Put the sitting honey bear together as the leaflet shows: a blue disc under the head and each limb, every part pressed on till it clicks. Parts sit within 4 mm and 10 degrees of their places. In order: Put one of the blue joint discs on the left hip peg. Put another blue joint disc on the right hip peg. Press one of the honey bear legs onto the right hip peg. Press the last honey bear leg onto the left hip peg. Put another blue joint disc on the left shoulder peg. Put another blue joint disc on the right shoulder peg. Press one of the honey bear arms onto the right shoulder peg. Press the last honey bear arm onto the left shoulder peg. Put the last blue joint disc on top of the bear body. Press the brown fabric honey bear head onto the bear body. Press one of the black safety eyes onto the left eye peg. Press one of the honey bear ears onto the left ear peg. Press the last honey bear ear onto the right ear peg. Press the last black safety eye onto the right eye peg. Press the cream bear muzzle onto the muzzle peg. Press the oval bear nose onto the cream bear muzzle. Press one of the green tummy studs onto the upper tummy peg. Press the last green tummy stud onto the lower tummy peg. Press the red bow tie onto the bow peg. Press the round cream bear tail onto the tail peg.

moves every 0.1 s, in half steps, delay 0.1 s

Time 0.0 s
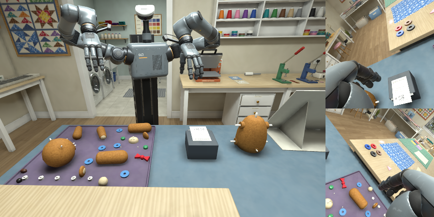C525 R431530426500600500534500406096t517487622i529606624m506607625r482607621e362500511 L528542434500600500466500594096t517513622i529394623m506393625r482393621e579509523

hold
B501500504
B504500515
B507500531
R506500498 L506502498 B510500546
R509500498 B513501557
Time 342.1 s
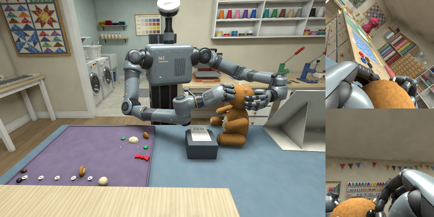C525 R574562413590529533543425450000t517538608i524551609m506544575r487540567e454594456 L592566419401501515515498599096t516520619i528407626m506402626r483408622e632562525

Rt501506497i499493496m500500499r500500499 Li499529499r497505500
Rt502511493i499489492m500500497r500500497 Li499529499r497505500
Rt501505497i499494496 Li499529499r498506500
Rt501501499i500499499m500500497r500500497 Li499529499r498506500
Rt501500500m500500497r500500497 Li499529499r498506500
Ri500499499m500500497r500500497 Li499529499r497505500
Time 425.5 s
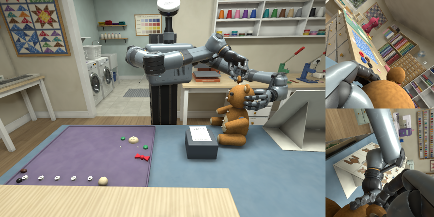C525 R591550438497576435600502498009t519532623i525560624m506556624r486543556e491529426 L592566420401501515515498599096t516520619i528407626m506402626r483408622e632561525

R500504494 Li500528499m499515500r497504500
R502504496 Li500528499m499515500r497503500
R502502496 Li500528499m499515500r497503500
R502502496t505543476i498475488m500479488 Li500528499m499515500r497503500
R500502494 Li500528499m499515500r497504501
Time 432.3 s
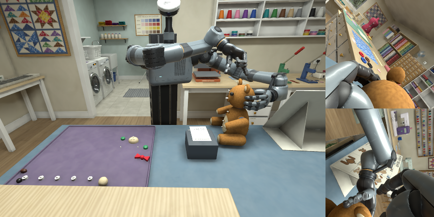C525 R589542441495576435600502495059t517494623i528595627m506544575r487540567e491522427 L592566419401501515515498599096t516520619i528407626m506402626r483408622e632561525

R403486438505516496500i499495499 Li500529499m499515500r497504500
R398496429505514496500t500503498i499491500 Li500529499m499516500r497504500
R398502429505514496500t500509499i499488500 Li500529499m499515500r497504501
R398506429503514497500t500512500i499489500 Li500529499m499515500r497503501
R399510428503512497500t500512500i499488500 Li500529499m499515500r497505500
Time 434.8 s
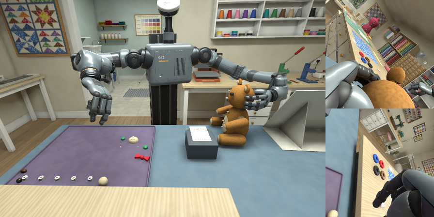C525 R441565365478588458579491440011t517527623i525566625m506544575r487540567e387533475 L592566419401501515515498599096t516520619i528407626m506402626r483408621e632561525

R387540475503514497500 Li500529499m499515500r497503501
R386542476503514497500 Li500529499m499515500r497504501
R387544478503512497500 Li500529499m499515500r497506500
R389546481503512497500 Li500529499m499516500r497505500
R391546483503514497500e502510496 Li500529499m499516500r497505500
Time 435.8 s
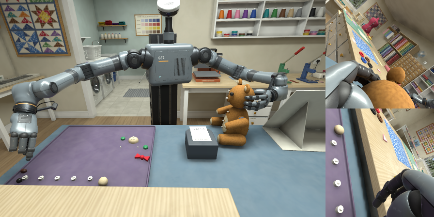C525 R381593356476592470561490422011t517527623i525566625m506544575r487540567e388546476 L592566419401501515515498599096t516520619i528407626m506402626r483408622e632561525

R461556497502508499500 Li500529499m499515500r497504500
R480534498 Li500529499m499515500r497504500
R494512500500502503500 Li500529499m499515500r497504500
R500500500 Li500529499m499515500r497504500
Li500529499m499515500r497504501
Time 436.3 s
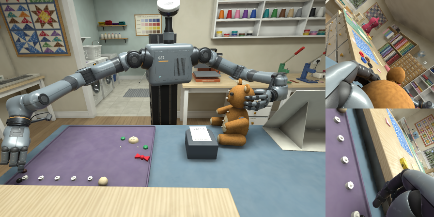C525 R373603356475593472557491419011t517527623i525566625m506544575r487540567e391552472 L592566419401501515515498599096t516520619i528407626m506402626r483408621e632561525

R500500500 Li500529499m499516500r497503501
R494512490500494500500t500499500i500501500 Li500529499m499515500r497505500
R487528472502486499500 Li500529499m499515500r497506500
R490538472502486499500 Li500529499m499516500r497506500
R497540484500492500500 Li500529499m499516500r497505500
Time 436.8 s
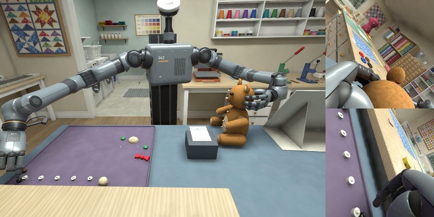C525 R371607352477593471562491422012t517526623i525566625m506544575r487540567e394554467 L592566420401501515515498599096t516520619i528407626m506402626r483408622e632561525

R499532496 Li500529499m499515500r497504500
R500520500 Li500529499m499515499r497503500
R500512500 Li500529499m499515499r497504500
Li500529499m499515500r497504500
Li500529499m499515500r497504501
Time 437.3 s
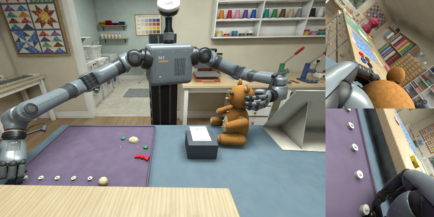C525 R371614351477593470564491424013t517526623i525567625m506544575r487540567e398558462 L592566419401501515515498599096t516520619i528407626m506402626r483408621e632562525

Li500529499m499515500r497503501
Rt500501500i500497499 Li500529499m499515500r497505500
Rt500505500i499494499 Li500529499m499515500r497506500
R500502503 Li500529499m499516500r497506500
R503502503i500496500 Li500529499m499516500r497505500
Rt501504500i500497500 Li500529499m499515500r497505500
Rt501504500i500497500 Li500529499m499515500r497504500
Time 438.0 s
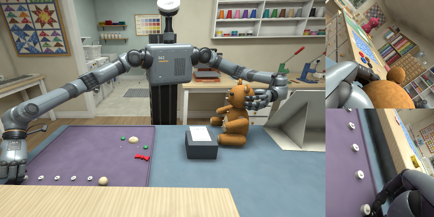C525 R371614351477593470564491424006t516530623i525561624m506544575r487540567e398558463 L592566419401501515515498599096t516520619i528407626m506402626r483408622e632562525

Rt501504500i500496500 Li500529499m499515500r497504500
Rt501501500i500499500 Li500529499m499515500r497504500
Rt501505498i500496498m500500498r500500499 Li500529499m499516500r497504500
Rt501509497i499492497m500500497r500500497 Li500529499m499516500r497504501
Li500529499m499515500r497503501
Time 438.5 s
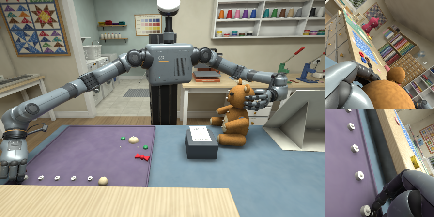C525 R371614351477593470564491424003t517532624i525559625m506544575r487540567e398558463 L592566419401501515515498599096t516520619i528407626m506402626r483408621e632562525

Rm500500497r500500497 Li500529499m499515500r497505500
Rm500500497r500500497 Li500529499m499515500r497506500
Ri499492497m500500497r500500497 Li500529499m499516500r497506500
Rm500500497r500500497 Li500529499m499516500r497505500
Li500529499m499516500r497505500
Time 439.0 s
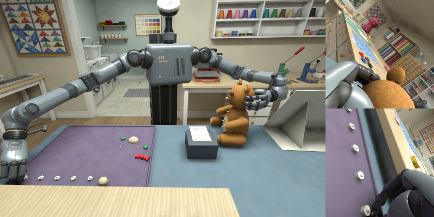C525 R371614351477593470564491424001t516534623i525558624m506544570r487540562e398558463 L592566419401501515515498599096t516520619i528407626m506402626r483408622e632562525

Rm500500497r500501497 Li500529499m499515500r497504500
Li500529499m499515500r497504500
Rt503507498m500500497r500501498 Li500529499m499515500r497504500
R498500501 Li500529499m499516500r497504500
R498490501m500501498r500501499 Li500529499m499516500r497504501
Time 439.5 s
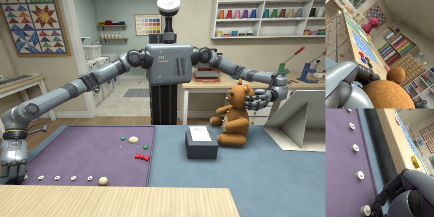C525 R371614351477593470564491424000t515534623i524558624m506544566r487541558e398558463 L592566419401501515515498599096t516520619i528407626m506402626r483408621e632562525

R500474500 Li500529499m499515500r497503501
R508468509t502504499i500496499r500501499 Li500529499m499515500r497504500
R518470521t500501500r500500501 Li500529499m499515500r497506500
R528480536t499494502i501507502m500499503r500499503e468480556 Li500529499m499515500r497506500
R535490541t499499502i500501502m500499511r500498510 Li500529499m499515500r497505500
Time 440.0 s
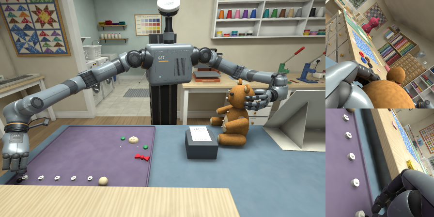C525 R374608354477593470564491424000t518539622i524553623m506545564r487542557e394555468 L592566419401501515515498599096t516520619i528407626m506402626r483408622e632561525

R522496526i500500502 Li500529499m499515500r497504500
R506498508t500503501 Li500529499m499516500r497504500
Rt500505500i500495500 Li500529499m499516500r497504500
Rt500505500 Li500529499m499515500r497504500
R500500500t500504499i499495498 Li500529499m499515499r497503500
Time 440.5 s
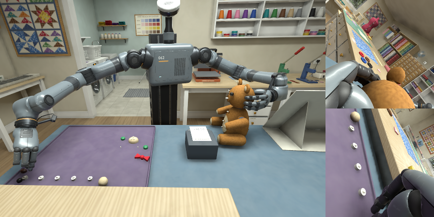C525 R377607359477593470564491424000t517539624i524553626m506544575r487541567e390553476 L592566419401501515515498599096t516520619i528407626m506402626r483408621e632561525

Rt501506498i500493497m500500499r500500499 Li500529499m499515499r497503501
R496500495500502500500t501501499i500498499 Li500529499m499515500r497504501
R491502489500504500500t501493500i501507500 Li500529499m499515500r497505501
R488502486500504500500t500486500i501514500m500500501r500500501 Li500529499m499515500r497506500
R488502486500504500500t500487500i501514500 Li500529499m499516500r497505500
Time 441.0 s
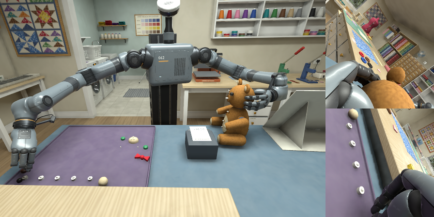C525 R376607357477593471562491422000t517537623i524554625m506544574r487541566e391553474 L592566419401501515515498599096t516520619i528407626m506402626r483408622e632561525

R488502486500504500500 Li500529499m499516500r497505500
R488504486500504500500 Li500529499m499515500r497506500
R490502485498504501500 Li500529499m499515500r497506500
R491504487500504500500 Li500529499m499515500r497506500
R490502488500504500500 Li500529499m499515500r497504500
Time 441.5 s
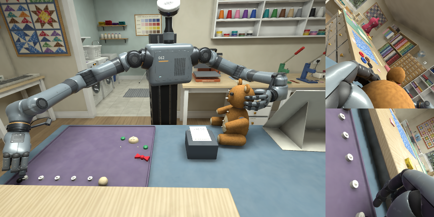C525 R373608353476593472560491420012t517526623i525566625m506544575r487541567e393554469 L592566419401501515515498599096t516520619i528407626m506402626r483408622e632561525

R488502486500504500500 Li500529499m499515500r497504500
Li500529499m499515500r497504500
R497500497 Li500529499m499516500r497505500
Li500529499m499515500r497504500
Li500529499m499515500r497504500
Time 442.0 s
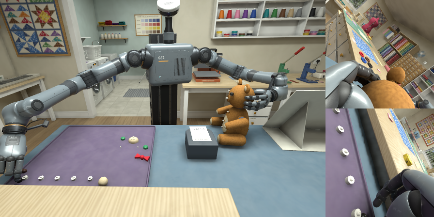C525 R371609351475593472558491419012t517526623i525566625m506544575r487541567e395555466 L592566419401501515515498599096t516520619i528407626m506402626r483408622e632561525

R501502502 Li500529499m499515500r497503501
R500512500498500501500 Li500529499m499515500r497503501
R498524501 Li500529499m499515500r497505500
R498524501500498500500 Li500529499m499516500r497506500
R500518500 Li500529499m499516500r497506500
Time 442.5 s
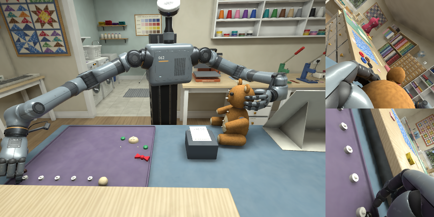C525 R371612351475593472558491419012t517526623i525566625m506544575r487541567e395556466 L592566419401501515515498599096t516520619i528407626m506402626r483408622e632561525

Li500529499m499515500r497505500
Li500529499m499515500r497504500
R500500500 Li500529499m499515500r497504500
Li500529499m499515500r497504500
Rt500502500i500498500 Li500529499m499515500r497504500
Rt500505500i499495500 Li500529499m499515500r497504500
Li500529499m499515500r497504501
